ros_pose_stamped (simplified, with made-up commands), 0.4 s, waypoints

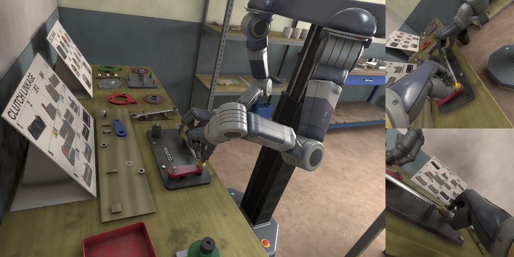R 427 -15 44, 72 -1 -69, 69 -1 72, 4, tips 15 32 124, 16 59 125, 7 44 68, -10 40 60, -21 40 54. L 434 181 74, 1 -3 -100, 1 100 -3, 3, tips 15 -38 124, 24 -56 125, 6 -56 125, -10 -40 66, -22 -40 59. Base. Camera 741 694 527, -38 -77 -51, -92 36 15
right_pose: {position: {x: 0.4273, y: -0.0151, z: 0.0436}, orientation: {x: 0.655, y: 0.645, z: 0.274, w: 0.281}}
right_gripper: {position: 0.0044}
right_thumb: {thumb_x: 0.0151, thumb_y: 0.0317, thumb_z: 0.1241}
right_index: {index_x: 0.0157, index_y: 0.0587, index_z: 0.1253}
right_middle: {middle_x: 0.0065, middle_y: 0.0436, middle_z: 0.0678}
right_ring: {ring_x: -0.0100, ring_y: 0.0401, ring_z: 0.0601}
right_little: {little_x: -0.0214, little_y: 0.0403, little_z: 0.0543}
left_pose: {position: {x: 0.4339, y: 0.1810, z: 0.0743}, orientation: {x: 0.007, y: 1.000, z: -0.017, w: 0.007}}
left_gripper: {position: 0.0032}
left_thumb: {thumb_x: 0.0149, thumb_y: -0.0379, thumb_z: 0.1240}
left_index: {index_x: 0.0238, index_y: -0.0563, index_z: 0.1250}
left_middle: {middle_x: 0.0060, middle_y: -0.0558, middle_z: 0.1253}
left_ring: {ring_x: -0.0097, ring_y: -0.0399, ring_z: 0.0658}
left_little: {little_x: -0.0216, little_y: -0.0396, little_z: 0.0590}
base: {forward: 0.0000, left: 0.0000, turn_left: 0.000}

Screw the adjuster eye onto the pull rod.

right_pose: {position: {x: 0.4294, y: -0.0155, z: 0.0441}, orientation: {x: 0.687, y: 0.675, z: 0.189, w: 0.192}}
right_gripper: {position: 0.0000}
right_thumb: {thumb_x: 0.0192, thumb_y: 0.0663, thumb_z: 0.1081}
right_index: {index_x: 0.0229, index_y: 0.0248, index_z: 0.1071}
right_middle: {middle_x: 0.0066, middle_y: 0.0437, middle_z: 0.0635}
right_ring: {ring_x: -0.0100, ring_y: 0.0411, ring_z: 0.0571}
right_little: {little_x: -0.0214, little_y: 0.0413, little_z: 0.0523}
left_pose: {position: {x: 0.4331, y: 0.1824, z: 0.0635}, orientation: {x: 0.006, y: 1.000, z: -0.012, w: -0.001}}
left_gripper: {position: 0.0107}
left_thumb: {thumb_x: 0.0149, thumb_y: -0.0377, thumb_z: 0.1240}
left_index: {index_x: 0.0233, index_y: -0.0554, index_z: 0.1257}
left_middle: {middle_x: 0.0066, middle_y: -0.0708, middle_z: 0.1323}
left_ring: {ring_x: -0.0097, ring_y: -0.0398, ring_z: 0.0658}
left_little: {little_x: -0.0210, little_y: -0.0397, little_z: 0.0586}
base: {forward: 0.0001, left: 0.0000, turn_left: 0.000}
